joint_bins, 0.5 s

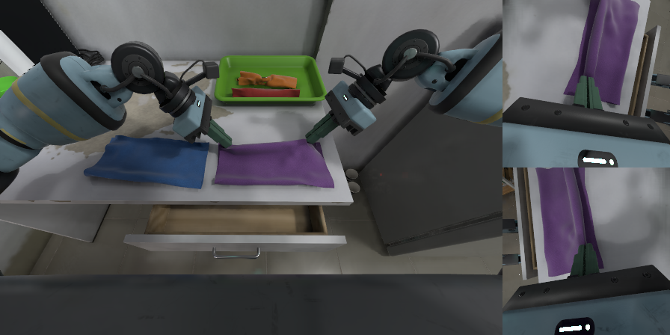R joints 125 49 -89 99 -63 69 -46, 532 -150 170, -11 56 -82, 99 5 -10, 2. L joints 110 38 -69 104 -82 73 -23, 519 60 170, -5 -57 -82, -99 -6 10, 2. Torso joints 241. Base. Head 0 57. Camera 233 0 498, 54 0 -84, 0 -100 0

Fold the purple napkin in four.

128 132 129 136 120 120 128 9 132 131 124 134 121 122 129 9 128 128 128 128 128 128
